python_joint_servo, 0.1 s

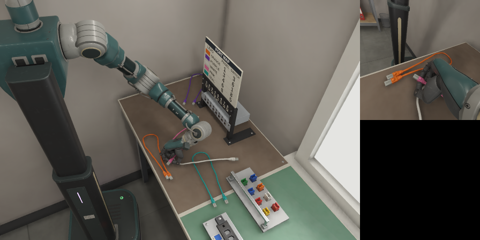R joints 24 27 146 78 -64 -105 170, -74 -398 819, -29 19 -94, 58 82 -1, 5, tips 18 32 106, 18 60 108, 6 43 74, -10 40 66, -22 39 60. Torso joints 880. Base. Camera -835 -306 1908, 67 -12 -73, -18 -98 0
arm.servo_j([0.422, 0.477, 2.546, 1.355, -1.114, -1.830, 2.964])
arm.gripper.move(0.005)
arm.move_thumb(0.018, 0.032, 0.106)
arm.move_index(0.018, 0.060, 0.108)
arm.move_middle(0.006, 0.043, 0.074)
arm.move_ring(-0.010, 0.040, 0.066)
arm.move_little(-0.022, 0.039, 0.060)
torso.move(0.880)
base.move(0.000, 0.000, 0.000)

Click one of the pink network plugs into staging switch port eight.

arm.servo_j([0.420, 0.478, 2.547, 1.352, -1.114, -1.831, 2.965])
arm.gripper.move(0.000)
arm.move_thumb(0.018, 0.036, 0.106)
arm.move_index(0.019, 0.055, 0.108)
arm.move_little(-0.021, 0.040, 0.059)
